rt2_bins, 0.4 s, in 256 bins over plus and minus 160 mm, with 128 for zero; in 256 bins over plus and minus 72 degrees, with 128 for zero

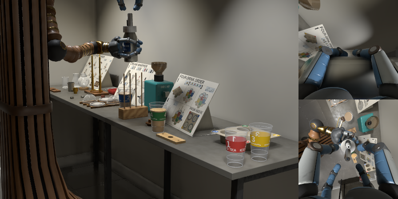R 524 43 644, 1 0 -100, 42 -91 0, 86, tips 0 -53 179, 52 0 179, 0 52 179, -52 0 179. L 565 3 420, 70 -71 3, 49 51 70, 35, tips 0 32 175, 21 6 170, -5 -23 170, -22 -8 170. Base. Camera -739 -2116 604, 53 82 -19, 84 -54 1

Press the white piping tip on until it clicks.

0 129 128 121 128 128 128 130 128 128 128 128 128 128 128 128 128 128 128 128 129 128 128 128 128 128 228 128 128 128 128 128 128 128 128 128 128 128 128 128 128 128
